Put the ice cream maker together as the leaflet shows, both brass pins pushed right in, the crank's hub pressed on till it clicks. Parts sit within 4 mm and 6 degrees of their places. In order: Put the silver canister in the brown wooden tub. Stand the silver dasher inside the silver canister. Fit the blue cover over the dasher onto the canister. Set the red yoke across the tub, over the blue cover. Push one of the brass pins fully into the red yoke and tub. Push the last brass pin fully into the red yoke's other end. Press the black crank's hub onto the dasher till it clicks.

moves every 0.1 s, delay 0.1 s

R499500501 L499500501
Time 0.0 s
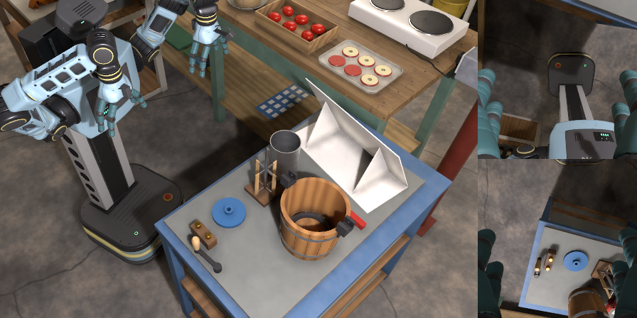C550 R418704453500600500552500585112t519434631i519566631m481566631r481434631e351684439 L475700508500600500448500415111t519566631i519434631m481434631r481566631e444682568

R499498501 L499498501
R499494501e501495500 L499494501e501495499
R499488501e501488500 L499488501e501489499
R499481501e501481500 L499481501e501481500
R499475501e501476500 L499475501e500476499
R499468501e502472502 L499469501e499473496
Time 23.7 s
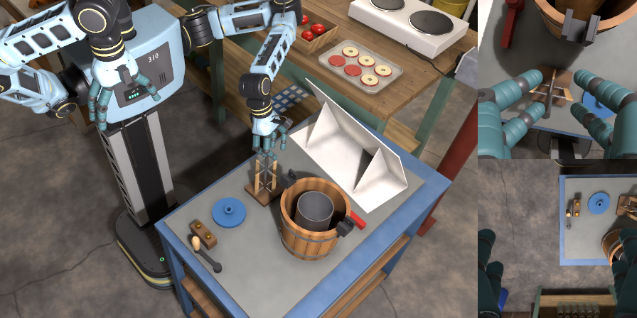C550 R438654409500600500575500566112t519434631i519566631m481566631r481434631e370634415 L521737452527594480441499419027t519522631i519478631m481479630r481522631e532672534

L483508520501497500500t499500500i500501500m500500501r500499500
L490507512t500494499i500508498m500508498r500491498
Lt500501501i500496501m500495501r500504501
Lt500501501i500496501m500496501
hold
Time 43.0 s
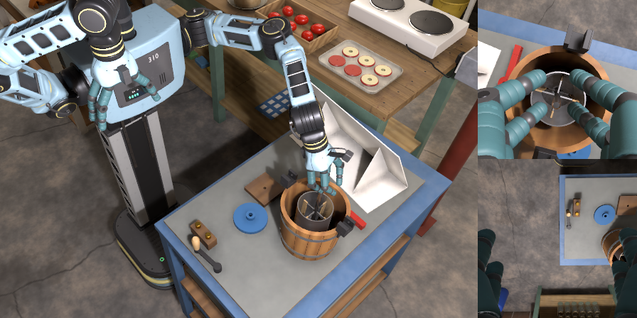C550 R438654409500600500575500566112t519434631i519566631m481566631r481434631e369634415 L557728411535591476444500417020t519519631i519482631m481482631r481518631e523675500

L484496507t499510500i500489500m500489500r500511500e502493505
L474494510e502487509
L465493513r500506500e503486512
L455493516t500502500
L447496519
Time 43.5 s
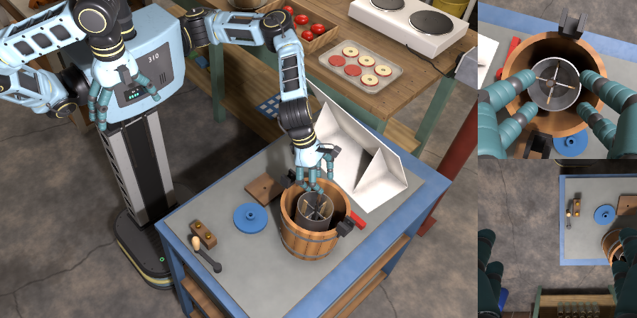C550 R438654409500600500575500566112t519434631i519566631m481566631r481434631e369634415 L548726414535590476444499417040t518528631i519472631m481472631r481529631e524671503

L441502521
L440509522
L441520521
L446531519
L454542517
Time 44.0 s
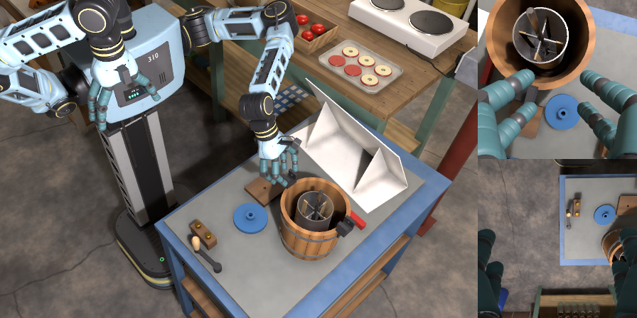C550 R438654409500600500575500566112t519434631i519566631m481566631r481434631e369633415 L525729421536590475444499417041t518529631i519471631m481471631r481529631e525667508

L462551514501500501500
L471557511e497519483
L477562509
L484564507
L488565505
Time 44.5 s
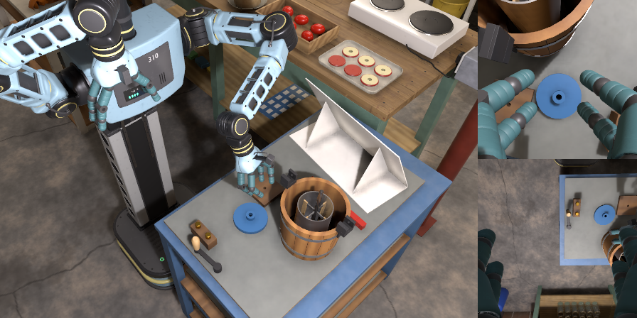C550 R438654409500600500575500566112t519434631i519566631m481566631r481434631e370634415 L511754426535591477444500417041t518529631i519471631m481471631r481529631e525675502

L492563504
L495560503
L497553503500500500500
L498545502e493524488
L498535502
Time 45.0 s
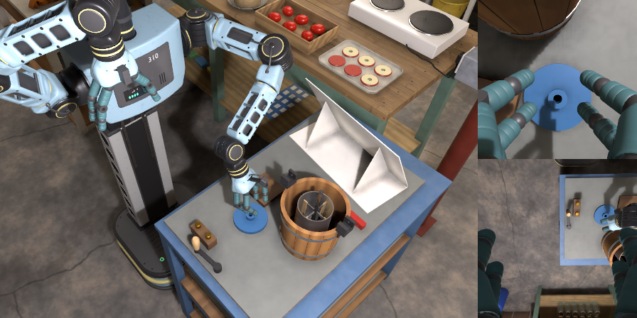C550 R438654409500600500575500566112t519434631i519566631m481566631r481434631e369634415 L509778427535591477445500417041t518529631i519471631m481471631r481529631e523688496

L499525502
L499514501
hold
L500502501
hold
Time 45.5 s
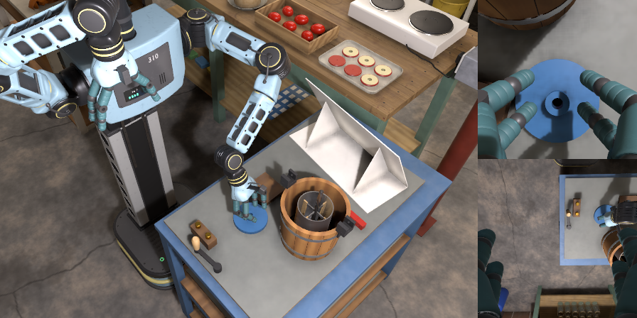C550 R438654409500600500575500566112t519434631i519566631m481566631r481434631e370634415 L509784427535591477444500417041t518529631i519471631m481471631r481529631e522691495

hold
hold
hold
L500499501
L501499501
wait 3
L500506500
L500512500
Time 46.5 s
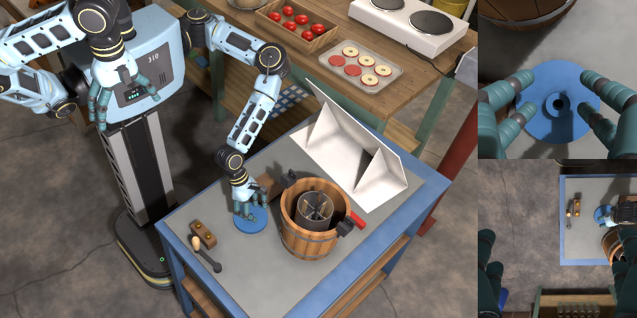C550 R438654409500600500575500566112t519434631i519566631m481566631r481434631e370634415 L510785427535591477444500417041t518529631i519471631m481471631r481529631e522692495

L500516500
L500516500
hold
L499505501
hold
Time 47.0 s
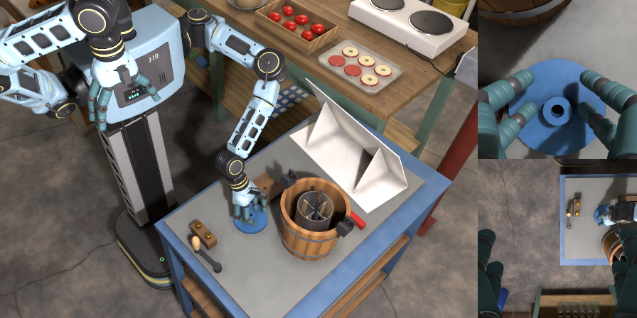C550 R438654409500600500575500566112t519434631i519566631m481566631r481434631e370634415 L510790426535591477444500417041t518529631i519471631m481471631r481529631e521695493

hold
L500501501t500497500i500504500m500503500r500497500
L500502501t500495499i500508499m500508499r500492499
Lt500487497i500519495m500519495r500480495
Lt500480493i500529489m500529489r500469488
Lt500503501i500496501m500497501r500502501
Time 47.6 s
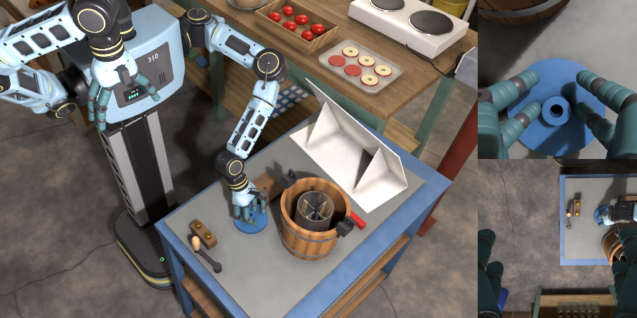C550 R437654409500600500575500566112t519434631i519566631m481566631r481434631e370634415 L509790426535591477444500417028t518523630i519478630m481478630r481523630e520695493

L500501501m500494502r500506502
Lm500493502r500508502
Lm500494502r500507502
Lt500496500i500503501m500497501r500503501
Li500504501m500499501
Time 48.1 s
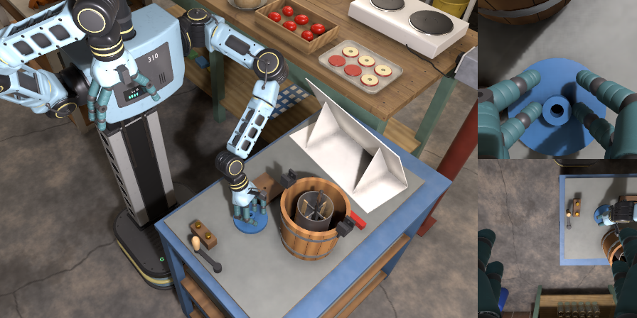C550 R437654409500600500575500566112t519434631i519566631m481566631r481434631e370634415 L509790426535591477444500417033t518525631i519476631m481476631r481524630e520695493

hold
Li500501500r500501500
Lt500495498i500508497m500508498r500492498
Lt500488496i500519493m500519494r500480494
Lt500482492i500528486m500530487r500470487
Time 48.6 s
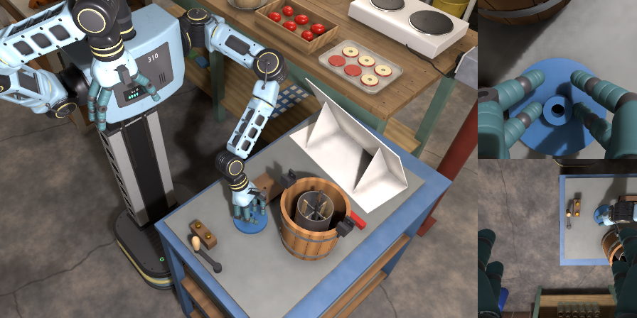C550 R437654409500600500575500566112t519434631i519566631m481566631r481434631e370634415 L510790426535591477444500417019t518518630i519483630m481478630r481522630e520695493

Lt500484493i500524487m500529486r500470486
Lt500491496i500514492m500528487r500471487
Lt500498500i500504499m500520492r500479492
L500497502t500505503i500494503m500511497r500489497
L500489502t500511504i500486505m500501500r500498500
L500477501
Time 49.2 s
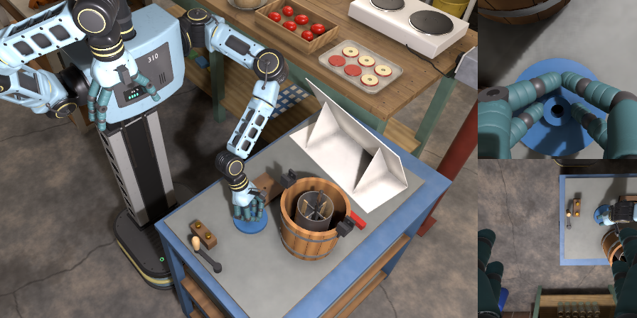C550 R438654409500600500575500566112t519434631i519566631m481566631r481434631e370634415 L510790427535591477444500417004t518513629i519493627m481479630r481521630e521695494

L500465500t500501500i500498501m500510497r500489497
L500454501t500490496i500513494m500520492r500480492
L500444501t500483493i500524488m500529487r500471487
L501436500m500529486r500471486e507463514
L502432500t500494497i500510495m500527488r500474488e505463514
